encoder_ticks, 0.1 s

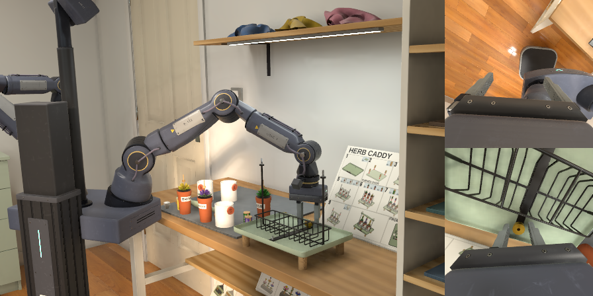R joints 63 44 -38 60 28 64 87, 134 -762 68, 0 0 -100, 7 100 0, 40. L joints -34 -27 -18 126 -27 87 22, 221 268 289, 0 0 -100, 0 -100 0, 110. Torso joints 504. Base. Camera -1307 -1115 564, 90 40 -17, 40 -92 -4
2769,2550,1615,2727,2365,2771,3043,40,1658,1738,1847,3486,1741,3040,2299,110,504,0,0,2048

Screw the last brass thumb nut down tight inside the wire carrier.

2758,2521,1608,2727,2349,2798,3036,40,1658,1738,1847,3486,1741,3040,2299,110,504,0,0,2048
